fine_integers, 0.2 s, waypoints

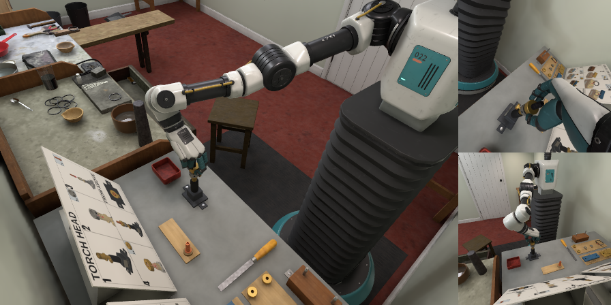R 564 -304 157, 0 0 -100, -17 98 0, 28, tips 15 25 124, 24 68 126, 6 68 125, -10 43 56, -22 42 51. Base. Camera 888 204 828, -47 -52 -71, -78 63 6
56423,-30410,15720,-2750,31271,26,2777,1503,2528,12438,2416,6828,12550,601,6781,12510,-1045,4263,5585,-2186,4187,5097,0,0,0

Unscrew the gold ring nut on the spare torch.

56459,-30421,15638,-2068,31332,40,3223,1502,2228,12438,2416,7128,12550,601,7081,12510,-1067,4291,5549,-2143,4183,5098,-3,14,1
